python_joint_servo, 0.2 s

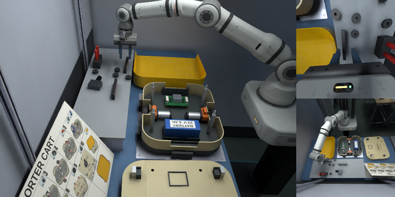R joints 19 62 44 0 74 70, 758 -240 153, 0 0 -100, 100 2 0, 35. Torso joints 577. Base. Camera 664 857 769, -3 -78 -63, -100 -1 6
arm.servo_j([0.331, 1.078, 0.763, 0.000, 1.295, 1.218])
arm.gripper.move(0.035)
torso.move(0.577)
base.move(0.000, 0.000, 0.000)

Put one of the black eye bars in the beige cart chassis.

arm.servo_j([0.331, 1.075, 0.799, 0.000, 1.264, 1.240])
